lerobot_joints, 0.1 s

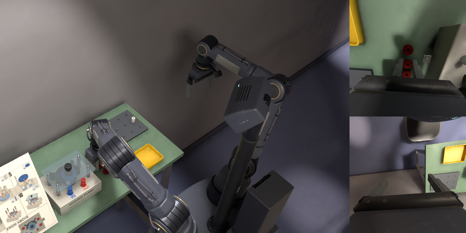R joints -27 6 -15 84 -18 95 11, 396 -243 256, 0 0 -100, 0 100 0, 110. L joints 9 29 16 100 -33 58 27, 463 215 15, 0 0 -100, -3 100 0, 24. Torso joints 433. Base. Camera -464 889 1479, 46 -54 -71, -67 -73 12
{"right_j1.pos": -26.9, "right_j2.pos": 5.6, "right_j3.pos": -15.0, "right_j4.pos": 84.1, "right_j5.pos": -18.3, "right_j6.pos": 94.6, "right_j7.pos": 11.2, "right_grip.pos": 100, "left_j1.pos": 8.8, "left_j2.pos": 29.0, "left_j3.pos": 16.1, "left_j4.pos": 100.5, "left_j5.pos": -33.0, "left_j6.pos": 58.5, "left_j7.pos": 26.6, "left_grip.pos": 22, "t1.pos": 432.9, "forward.pos": 0.0, "left.pos": 0.0, "turn_left.pos": 0.0}

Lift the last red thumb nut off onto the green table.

{"right_j1.pos": -27.0, "right_j2.pos": 5.6, "right_j3.pos": -15.0, "right_j4.pos": 84.0, "right_j5.pos": -18.3, "right_j6.pos": 94.7, "right_j7.pos": 11.2, "right_grip.pos": 100, "left_j1.pos": 8.9, "left_j2.pos": 29.0, "left_j3.pos": 16.1, "left_j4.pos": 100.5, "left_j5.pos": -32.9, "left_j6.pos": 58.4, "left_j7.pos": 26.7, "left_grip.pos": 35, "t1.pos": 432.8, "forward.pos": 0.0, "left.pos": -0.1, "turn_left.pos": 0.0}
